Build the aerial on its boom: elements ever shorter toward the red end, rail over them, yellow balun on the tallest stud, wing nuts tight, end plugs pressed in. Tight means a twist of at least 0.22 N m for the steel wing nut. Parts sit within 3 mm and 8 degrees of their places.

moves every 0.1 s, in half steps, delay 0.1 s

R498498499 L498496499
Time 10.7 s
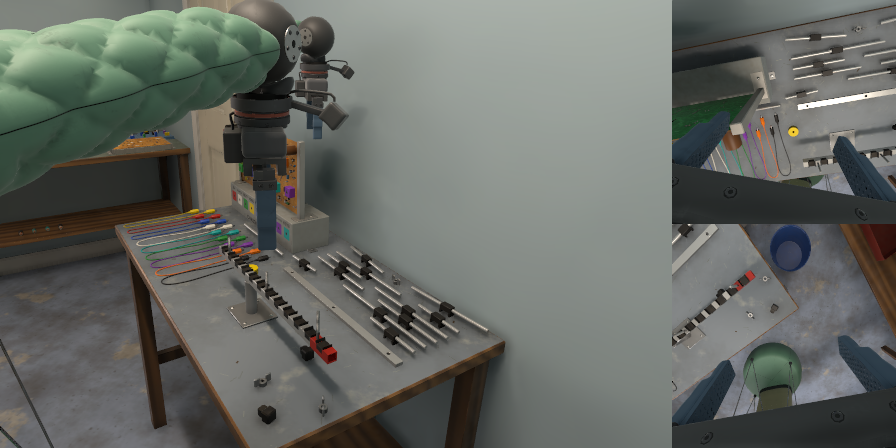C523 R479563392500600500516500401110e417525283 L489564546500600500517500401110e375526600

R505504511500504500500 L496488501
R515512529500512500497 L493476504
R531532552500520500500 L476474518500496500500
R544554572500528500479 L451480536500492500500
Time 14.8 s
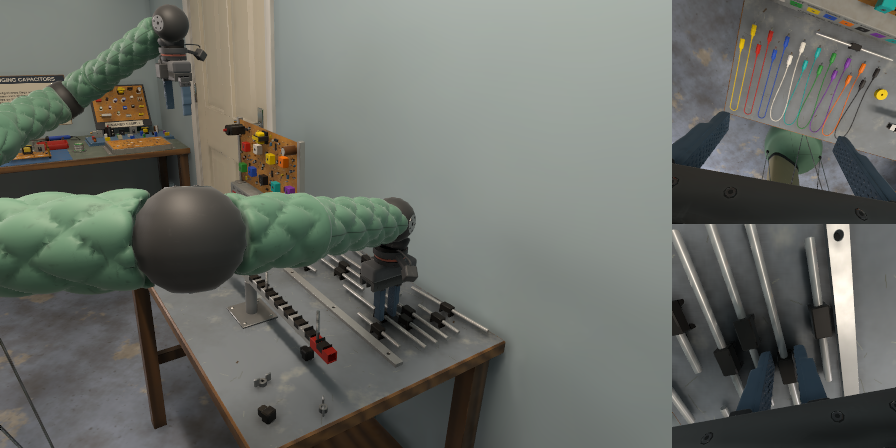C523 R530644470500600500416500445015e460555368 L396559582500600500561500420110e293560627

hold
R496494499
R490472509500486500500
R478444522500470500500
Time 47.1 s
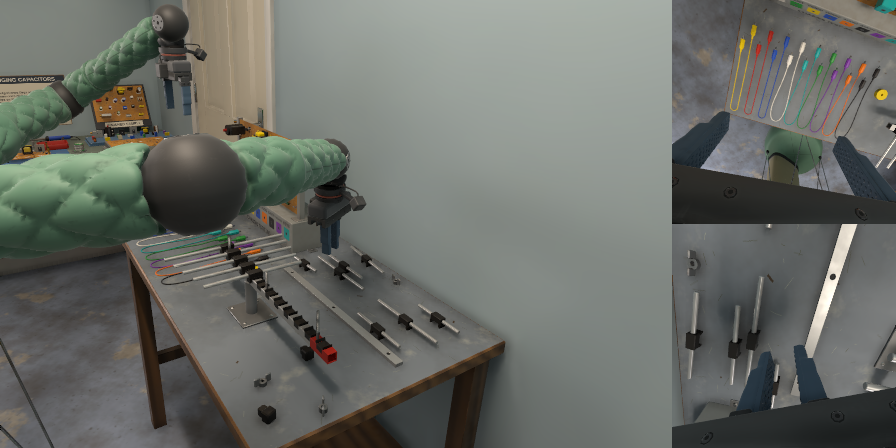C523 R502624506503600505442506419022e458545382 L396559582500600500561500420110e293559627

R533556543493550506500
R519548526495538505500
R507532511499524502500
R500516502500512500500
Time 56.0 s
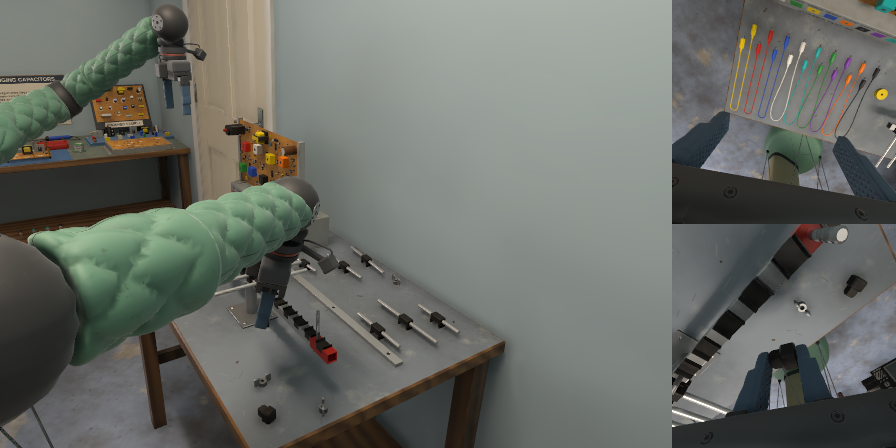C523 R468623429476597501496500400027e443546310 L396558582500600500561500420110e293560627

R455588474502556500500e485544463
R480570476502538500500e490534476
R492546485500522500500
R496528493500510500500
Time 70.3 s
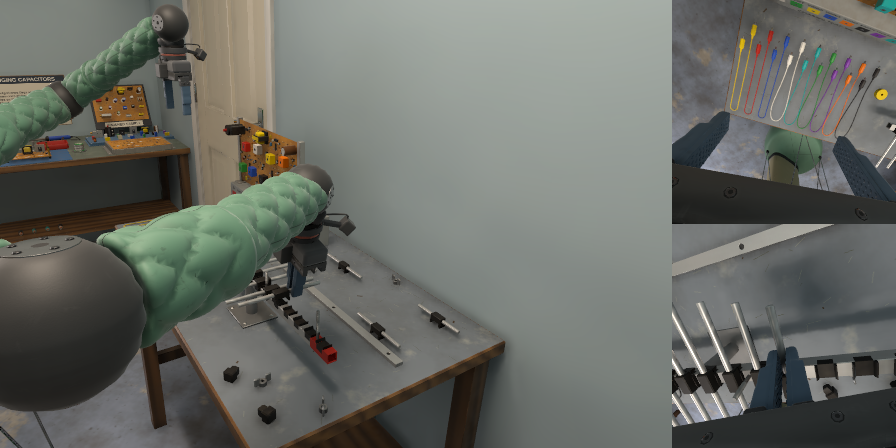C523 R483620451489598517553520418006e450551322 L396559582500600500561500420110e293560627

R498504499
R498502499500500500511
hold
hold
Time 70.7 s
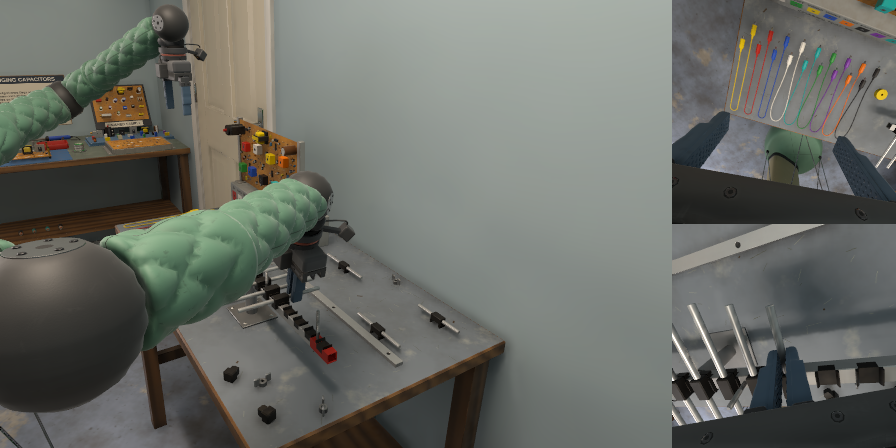C523 R483623451489598517553521418006e450551323 L396559582500600500561500420110e293560627

hold
R499492496
R503472495500506500500
R508452498500512498500
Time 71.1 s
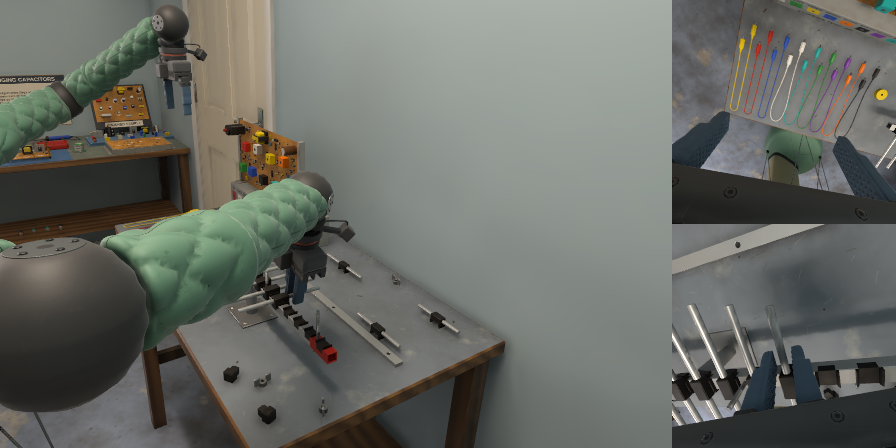C523 R483622451489598517553521418017e450551322 L396559582500600500561500420110e293560627

R518448522497526497500
R527458553495538497500
R537476584493548498500e528474600
R538496598493554498503e528476617
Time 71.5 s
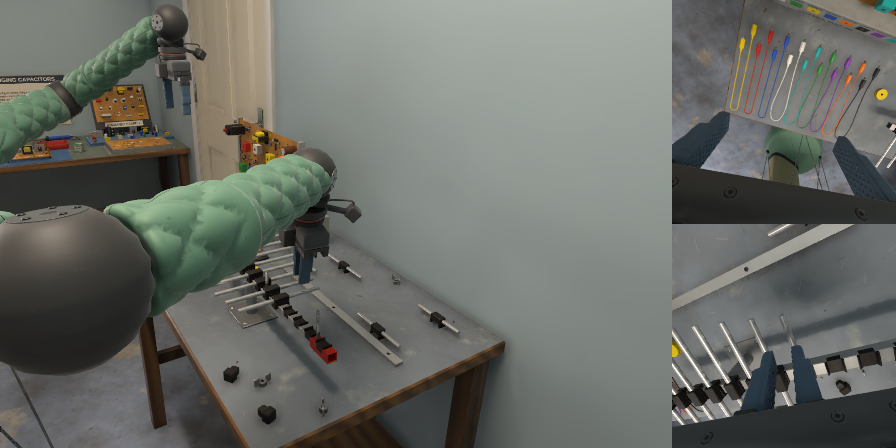C523 R488613457493598517537518409017e451546328 L396558582500600500561500420110e293560627

R538508606493558498500e527486629
R538514606493560498504e522494635
R537522600494558499500e518506635
R535526603494558499500e512512641
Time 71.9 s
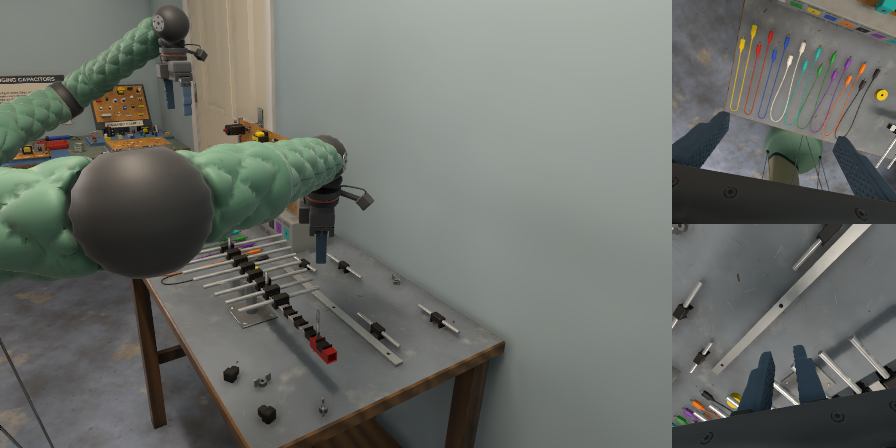C523 R497615479500599512496512401021e456541353 L397559582500600500561500420110e294560627

R532532599494556499500
R531536602494558501500
R530540600494558501500
R529546596495558503500
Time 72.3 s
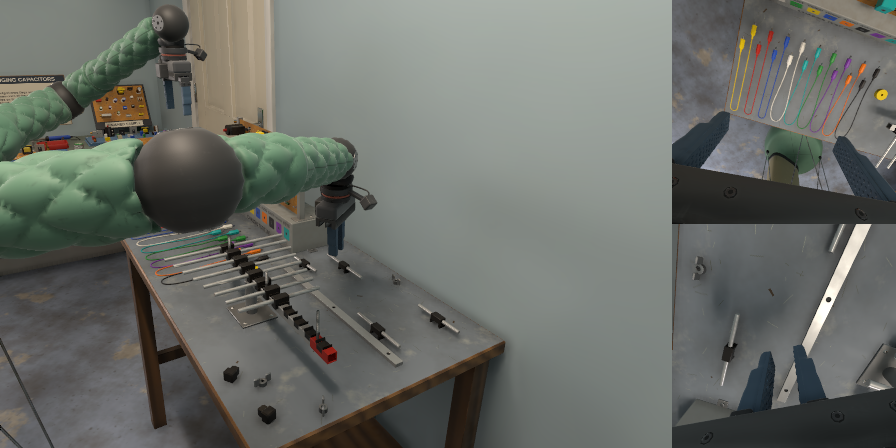C523 R505622502502600506454506412021e458543382 L397559582500600500561500420110e294560627

R524548583495552503500
R521550571497548503500
R513542544498536500500
R505532519500522500500
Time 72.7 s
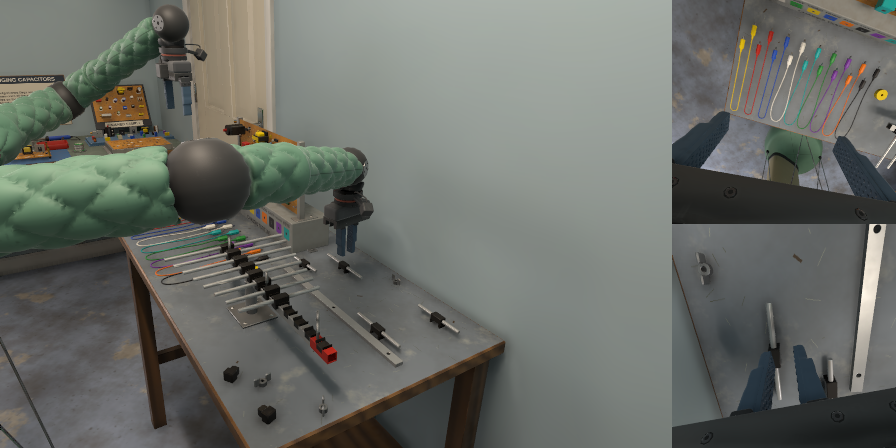C523 R511633521500600500422500437021e455553409 L397559582500600500561500420110e294559627

R501514504500510500500
R500502498
hold
hold
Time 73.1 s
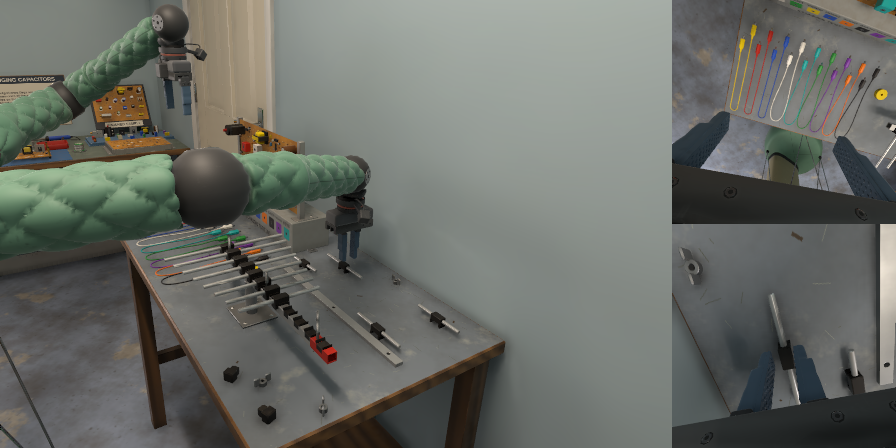C523 R512637524500600500416500446021e453556414 L396558582500600500561500420110e294559627

R500514498
R500530498
R497530497
R499516496
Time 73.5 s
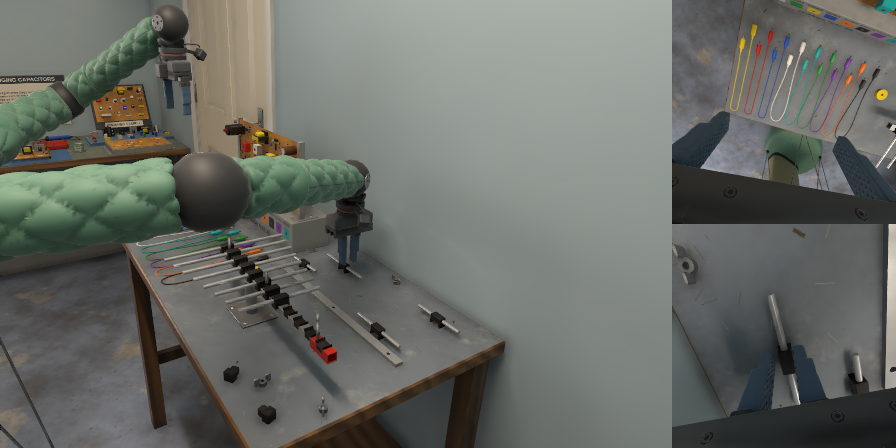C523 R512641525500600500416500445021e454558414 L396559582500600500561500420110e294559627

R499506496
R498500499502500500479
R498496499
hold
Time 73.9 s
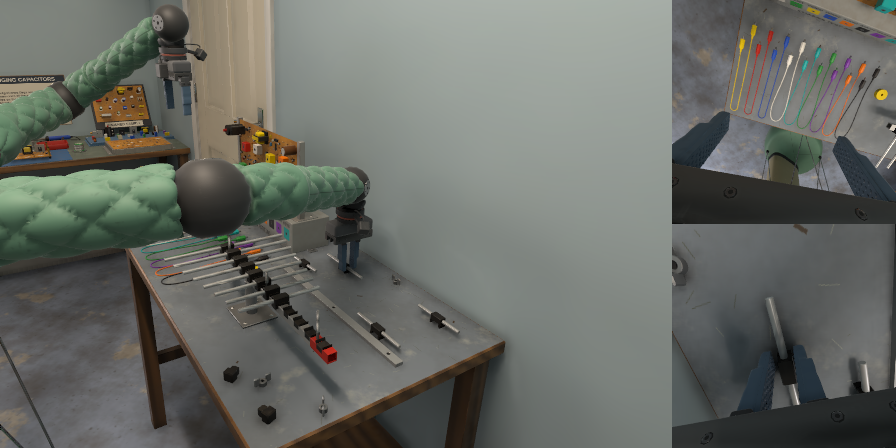C523 R512644524500600500416500445021e454560414 L396559582500600500561500420110e294559627

hold
R499492494
R502472481
R505448462500498500500e504476485
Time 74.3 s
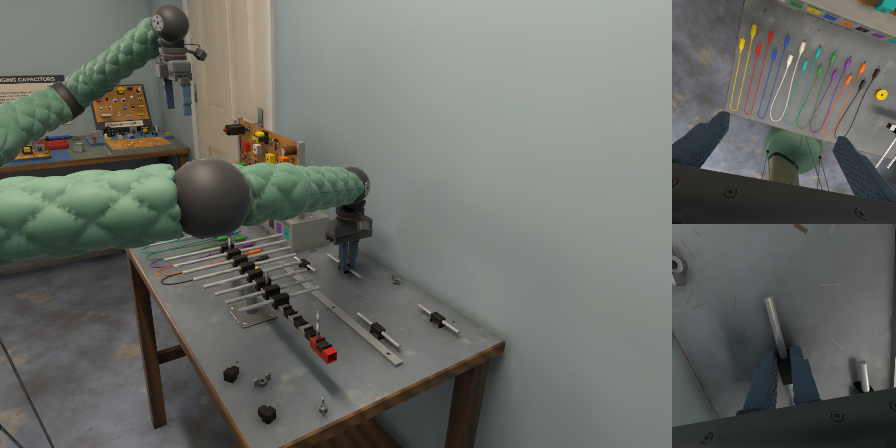C523 R512644524500600500416500445015e454560414 L396559582500600500561500420110e294559627

R507430435500482500500
R506424412500462500500
R503428401500450500500
R497432396498442500500
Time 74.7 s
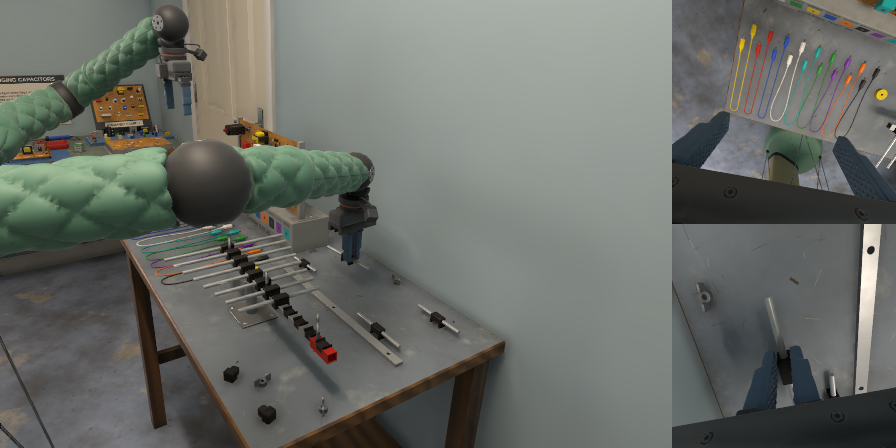C523 R513631511501600501425501434015e457550399 L396559582500600500561500420110e294559627

R485440395499440502500
R476444391499440502500e503476403
R465452389498440500500e498478400
R457458389500440500500e493482395
